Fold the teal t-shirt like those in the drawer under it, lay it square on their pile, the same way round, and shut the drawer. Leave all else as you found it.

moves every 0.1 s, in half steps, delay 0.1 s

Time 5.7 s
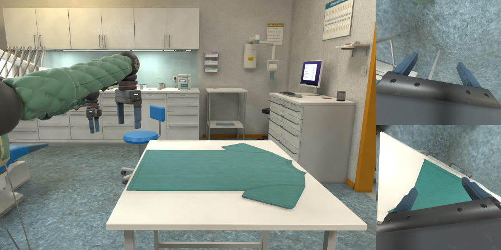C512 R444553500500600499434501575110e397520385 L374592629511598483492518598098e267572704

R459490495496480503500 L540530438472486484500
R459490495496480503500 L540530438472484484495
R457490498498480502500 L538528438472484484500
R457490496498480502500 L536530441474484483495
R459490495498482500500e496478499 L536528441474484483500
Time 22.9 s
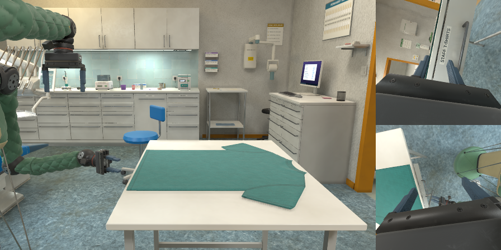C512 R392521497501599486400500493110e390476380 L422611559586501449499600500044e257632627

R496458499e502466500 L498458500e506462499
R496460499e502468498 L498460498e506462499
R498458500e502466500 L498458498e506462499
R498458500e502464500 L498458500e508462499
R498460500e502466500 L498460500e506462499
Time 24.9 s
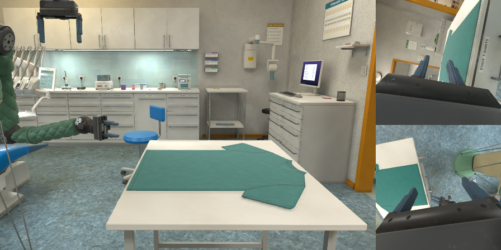C512 R392481497501599486400500493110e390436380 L421571559586501448499600500044e257591629

hold
hold
hold
hold
B503501500
B507502500
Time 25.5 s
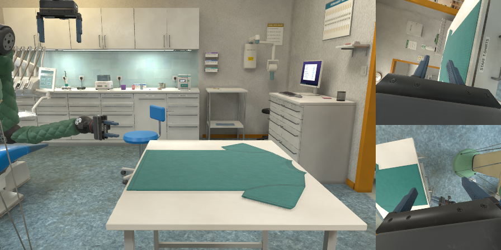C512 R392481497501599486400500493110e390436380 L422571559586501449499600500044e257591629

B511503500
B514504500
L500498500 B519506500
B523507500
B527508500
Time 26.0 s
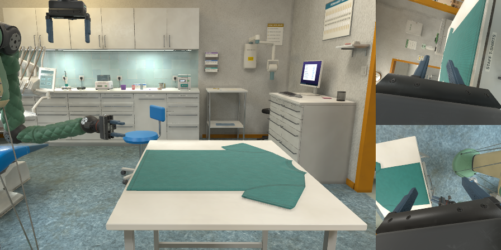C512 R402481499501599486400500493110e399436383 L431571561586501449499600500044e266591631

B530509500
B533510500
B535511501
B538512501
B540512500
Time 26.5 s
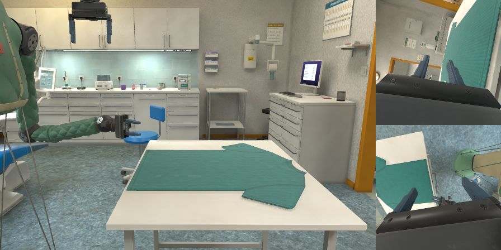C512 R420481505501599486400500493110e418436388 L449571567586501449499600500044e285591636

B541512500
B542513501
B543513501
B543513500
B543513500
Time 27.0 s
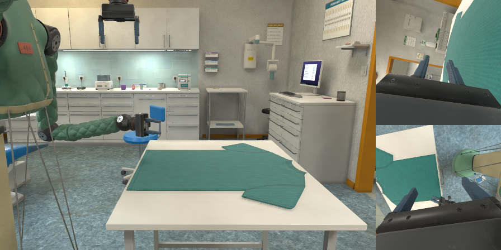C512 R444481512501599486400500493110e442436395 L473571574586501449499600500044e308591643

B542512501
B541512501
B539512500
B538512500
B536511500
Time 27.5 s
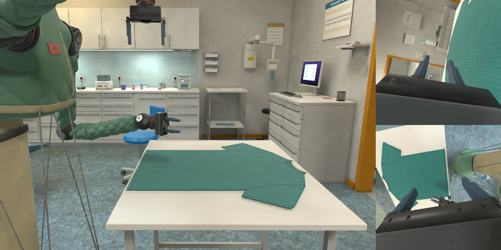C512 R466481519501599486400500493110e464435402 L495571580586501449499600500044e330591649

B532509500
B530509501
B526508501
B522507500
B518506500
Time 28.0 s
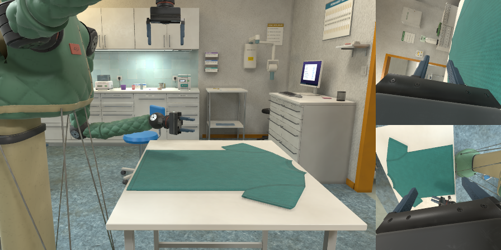C512 R482481523501599486400500493110e480435406 L511571585586501449499600500044e345591654

B515504500
B510503500
B506502500
hold
hold
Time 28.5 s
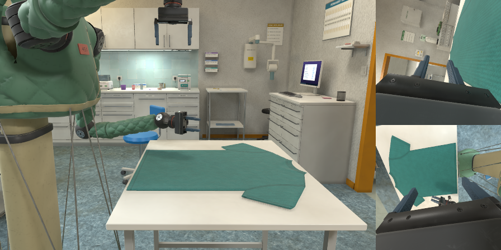C512 R486481525501599486400500493110e485435408 L516571587586501449499600500044e350591655

R505506491 L494498489506502501500
R518518483500500500495 L491500477514504502500
R529528476502502500500 L490502467523508505500
R536534469502502500492 L486504457529510506500
R538538467502500500500 L482504454531510506500
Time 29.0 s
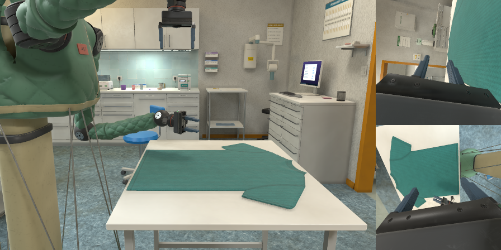C512 R492486520501599487400500494102e483441403 L513572580583512446496599516044e351593649

R538538467502500500497 L480502454531510506500
R536536469 L480502456531510508500
R536538469502502500497 L478502459531512508500
R536536471 L481504460531512508500
R538538471502502500497e485526478 L480502458531510506500
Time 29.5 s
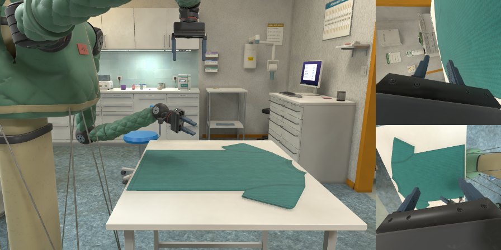C512 R503498511500599489400500494096e479451395 L508573568576534445493589545044e356596644

R538538471 L480504458531510506500
R538538469502500498497 L480504458531512508500
R536536469502500498500 L481502460531512508500
R538536471502502500497 L481502460531510508500
R538538471 L479502460531510508500
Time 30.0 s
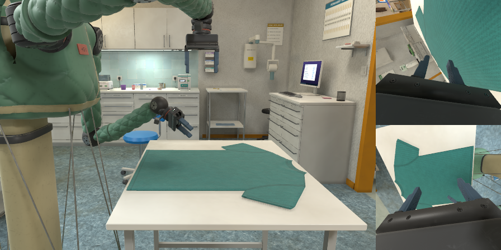C512 R515509502500600491400500496087e474457389 L503575556568555451493571570044e367599640

R537536473502500500497 L481502462531512506500
R537536473 L481502462531512506500
R536538471502502498497e490520489 L479502462531512508500
R538536471e493514493 L479502462531510508500
R536534471502502500497 L481502464531510508500
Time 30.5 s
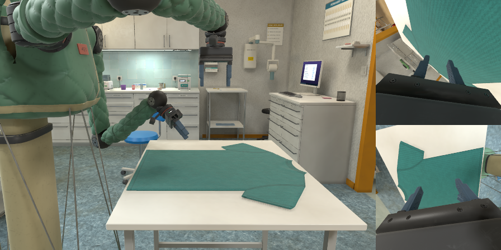C512 R526520494500600492400500496081e471462385 L499576545559572464497547588044e383601635

R536536471 L481502464531510506500
R537536473502500498497 L481500464531510506500
R535536475502500498500 L479500466529512508500
R535536473502502500497 L477502467531512508500
R531536476 L478504469531510508500
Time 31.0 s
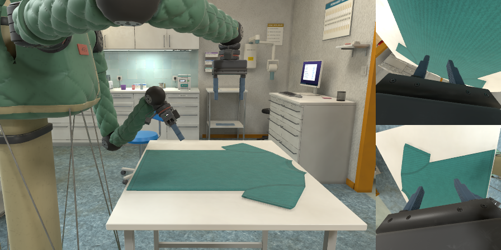C512 R536531486500600494400500498072e469468383 L494577535551584481505519598044e399601627

R531536476500500498497 L477502467529510508500
R531538476500502498500 L477502467527516506500
R529536476502502500500 L475504465521520507500
R529536476e500514500 L473504463513526508500
R527538476502500500496 L473506461509530507500
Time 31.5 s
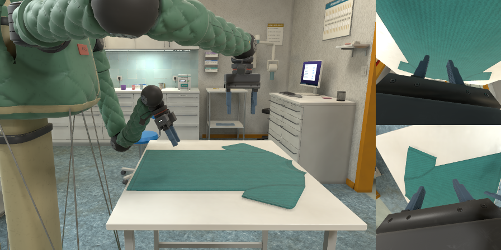C512 R545542478500600495400500499069e468473382 L488579525544590493521497598044e411599620

R525538478 L473508465509532507500
R525540478500500498497 L471508464509532509500
R524536481500500498500 L471508466507530509500
R524536481500502500500 L469510466507532507500
R522538481502502500500 L469508466507532507500e533494490
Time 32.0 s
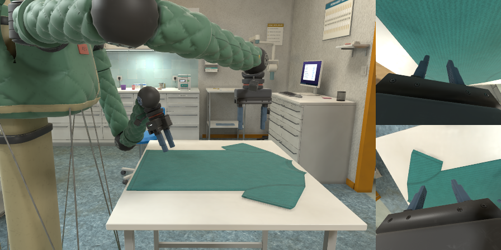C512 R553554472500600496400500499062e468478383 L480582515535593489549492587044e417597618

R520538481502500500496 L469508468507532509500
R519538479e510516511 L469510466509532509500
R522536481500502498500 L469508466509530507500
R522538481 L467510466509532507500
R520538481502500500496 L469510468507532509500
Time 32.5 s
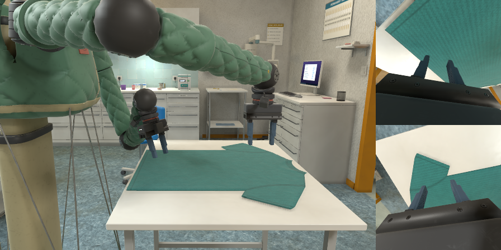C512 R559565466500600497400500500058e469482384 L472585505524596489573490567044e424595614

R522536481 L471508468507532509500
R522538481 L469510468509532509500
R522538481500502498500 L469510468509532507500
R521538479500502498495 L469508468507532507500e541488478
R521536479e514518516 L467508468507530509500e552480483
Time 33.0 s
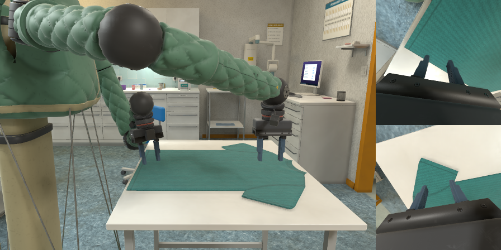C512 R566576460500600498400500501049e470488385 L465588495514599491591491541044e432593609

R522538481502500500500e515518518 L470510470509530509500e556476480
R522536483 L470508470509532507500e551474477
R520538481500502500496 L470508470507532509500e547476476
R521536479 L469508468507532509500e544476470
R519536479 L472508469507530507500e542476468
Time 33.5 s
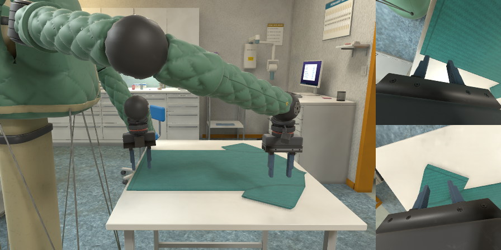C512 R572588454500600499400500502045e472492388 L457592486504600497599496512044e444587603

R516530486502500498500 L474506475507524507500e532480471
R511518492 L482504484505518505500e521486479
R503508496 L489500493e513492488
L496498501500502500500
hold
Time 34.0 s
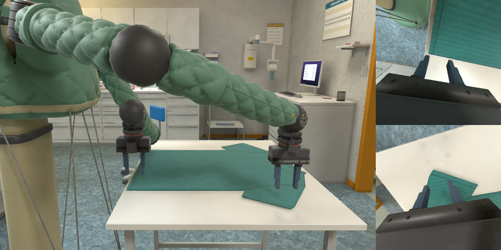C512 R575593451500600500400500502045e473494390 L453593482500600500600500498044e449584599

R498496502
hold
hold
R498496502
R500494502 L498496502
hold
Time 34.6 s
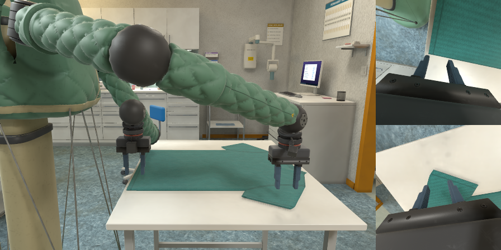C512 R576593451500600500400500502045e473494390 L453593482500600500600500498044e449584599

R498496502
L498498502
hold
Le518488502
Le543472508
Le560460510
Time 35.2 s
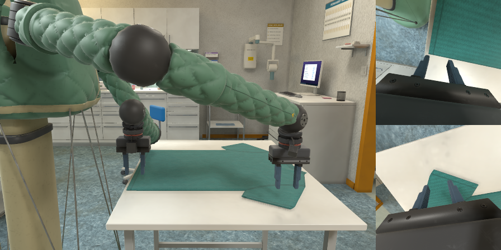C512 R576593451501600500400501502045e473494390 L453593482500600500600500498044e453581600

Le564454510
Le564452508
Le564448508
Le561446506
Le561442504
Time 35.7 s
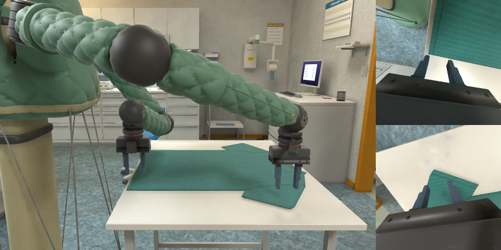C512 R576593451500600500400500502045e473494390 L453593482501600500600499498044e470568603

Le559442502
Le557440500
Le554438499
Le552436495
Le552434493
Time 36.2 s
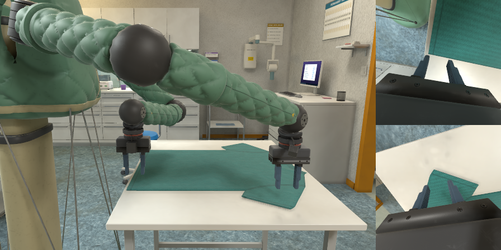C512 R576593451500600500400500502045e473494390 L453593482501600500600499499044e485552603

Le549432491
Le545432490
Le543430488
Le540430485
Le540426483
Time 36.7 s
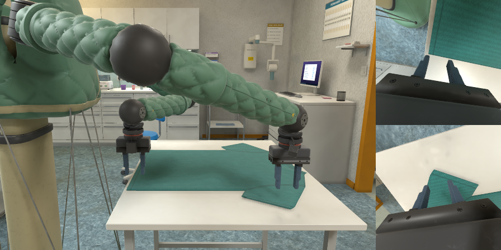C512 R576593451500600500400500502045e473494390 L453593482501600500600499498044e497533599

Le536426481
Le532428480
Le518454487
hold
hold
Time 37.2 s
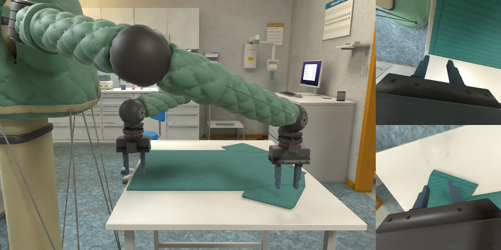C512 R576593451501600500400501502045e473494390 L453593482500600500600500498044e504519595

hold
R496504503 L498506502
R496514503 L498516502
R495526505 L498526502
R495532505 L498532502
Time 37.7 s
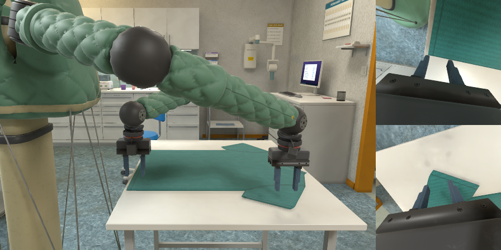C512 R575597452500600500400500502045e473496391 L453597482500600500600500499044e503521595

R495534505 L497536504
R495532507 L499534504500502502500
R495528507 L498528502
R497518504498500502500 L498520502498500500500e498506500
R496506503 Le500500500
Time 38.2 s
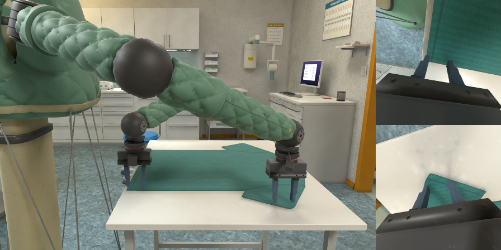C512 R575606453500600500400500502045e474501393 L453606483499600500600501498044e501525596

R496498503500500500500 L498500502
hold
hold
hold
R498500500 L498500500
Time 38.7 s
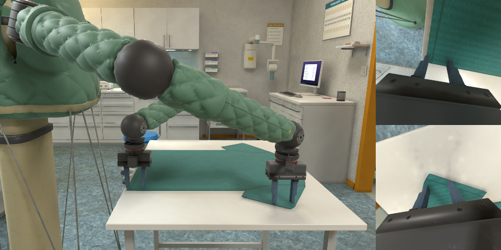C512 R574606453500600500400500502045e474501393 L453606483499600500600501498044e501525596

R498502502 L498502500
R498502502 L498502502
R498502502 L498502502
R498502500500500500497 L498502502
R498502500500500500509 L498502502
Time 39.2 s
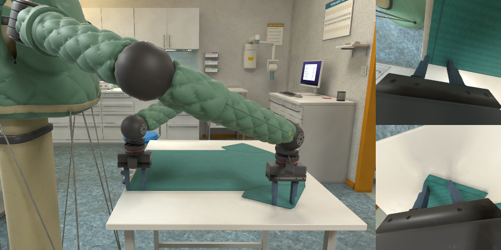C512 R574607453499600500400499502045e474502393 L453607483499600500600501498044e501525596

R498502502 L498504502
R496502503
L498504502
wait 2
R496502503500500500496 L498504502500500500496
L498502502
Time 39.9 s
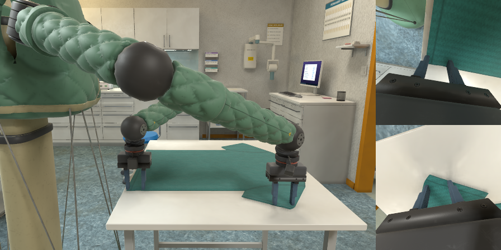C512 R575608453499600500400499502044e474502394 L453608483500600500600500498044e501526596

R496502503500500500495 L498502502500500500495
hold
R498502500500500498497 L498502502500500500497
R498502500500500498496
hold
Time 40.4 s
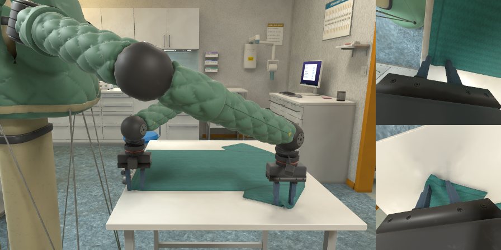C512 R575608453500600500400500502035e474502393 L453608483500600500600500498036e501526596

R496502503
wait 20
L498504502
hold
L498502502
hold
hold
hold
hold
hold
hold
hold
hold
hold
hold
hold
hold
hold
hold
hold
hold
hold
L498504502
hold
L498502502
hold
hold
hold
R496502503500500500497 L498502502500500500495
R496502503500500500506
hold
hold
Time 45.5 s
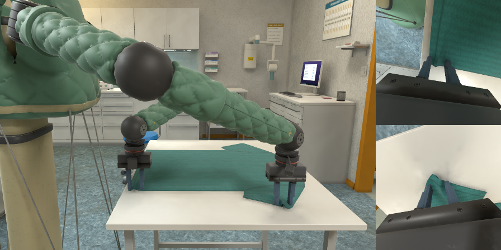C512 R574608453500600500400500502031e474502394 L453607483499600500600501498031e501526596

R498502500500500500497 L498504502500500500497
R498502500500500500496 L498504502500500500496
L498502502
hold
R496502503500500500496 L498502500500500500496
hold
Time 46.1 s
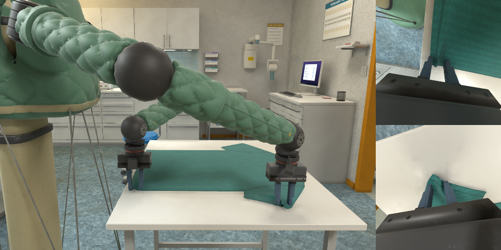C512 R575608453499600500400499502024e474502394 L453607483499600500600501498024e501526596

R498502502498500498496 L498502502500500500496
hold
R496502503500500500496 L498504502500500500495
hold
R498502500500500500496 L498502502500500500496
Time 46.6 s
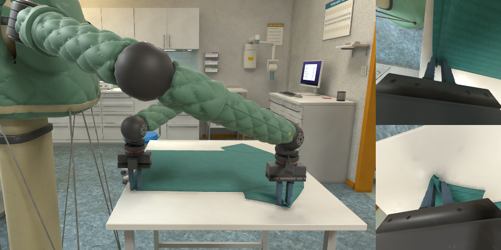C512 R574608453500600500400500502016e474502394 L453608483499600500600501498016e501526596

hold
R496502503500500500496 L498502502498500498497
hold
L498502502500500500497
R498502500500500498497
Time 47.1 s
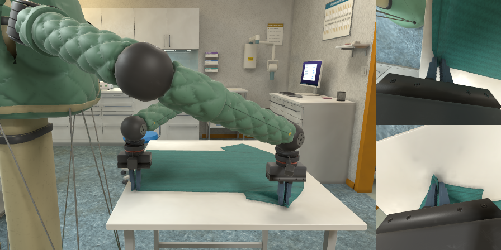C512 R574608453499600500400499502007e474502394 L453607483500600500600500498005e501526596

L498504502
R496502501500500500503
R496502503500500500495 L498502502
hold
hold
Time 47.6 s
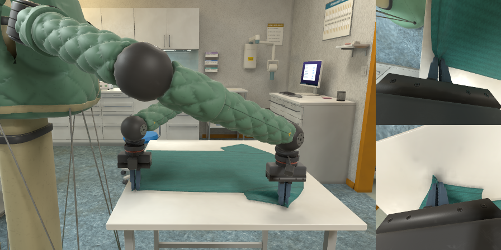C512 R574608453500600500400500502004e474502393 L453607483500600500600500498005e501526596

R498502500
hold
hold
hold
hold
hold
hold
hold
L498504502
hold
L498502502
hold
hold
hold
hold
hold
hold
hold
hold
hold
L498504502
hold
L498502502
hold
hold
hold
hold
hold
hold
hold
hold
hold
L498504502
hold
L498502502
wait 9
L498504502
hold
L498502502
hold
hold
hold
hold
hold
hold
R497490504 L499498504
R497478506 L499492504
R500460512 L497484506
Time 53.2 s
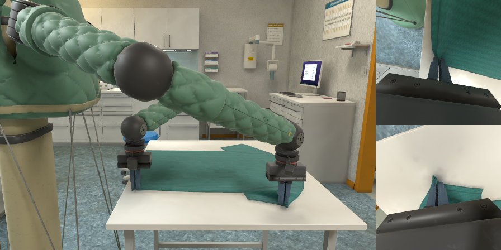C512 R574607453500600500400500502003e473501393 L454607483500600500600500498005e501526596

R498446518 L495476511
R497442525 L496472513
R498442529498500500500 L496472513
R500446530e518484516 L498476514
R500450532e520484517 L500476516
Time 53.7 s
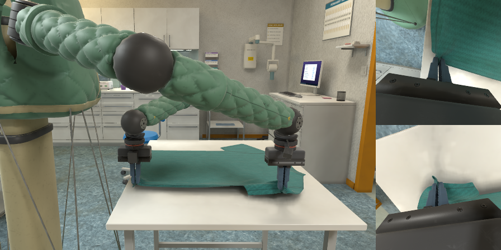C512 R574593459500600500400500502003e474496392 L453601485500600500600500498005e502522599

R501450536e521488519 L500476516
R499450540e519490520 L498476518
R499452540 L497478521
R498456545 L497480521
R496460547494500501500 L497480521494498499500
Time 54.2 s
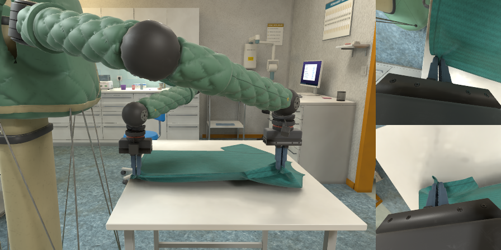C512 R575581468500600499400500502003e478491395 L454596490500600500600500498005e504519603

R499460551490500499500 L499480522490498499500
R499464553486498500500 L499482526488500502500
R499468553486498500500e541484549 L499482526486500500500
R500470557486500500500 L498484527486500500500
R500470557486502500500 L498486527488500500500
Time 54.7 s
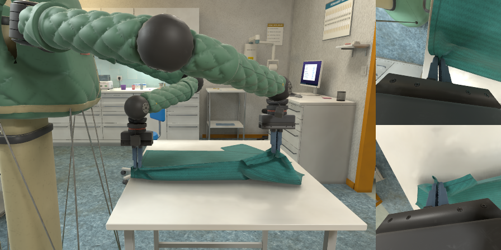C512 R575572482500599489400500501003e486486404 L454591496500599489600500499005e503519617

R500474557486500500500 L498488527486500502500
R500480559488500500500 L498490527486500502500
R498484561488500500500 L498490529488500500500e490496560
R500486559488500500500 L498492527488500500500e490494558
R498490549488500502500 L499494522490500499500
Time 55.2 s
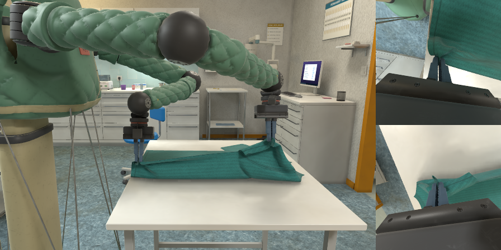C512 R575567498500597477400500502003e495483418 L454588503500597477600500498005e501519632

R499494536492500501500 L498496516492500501500
R498494518 L497498508
L496498503498500500500
hold
hold
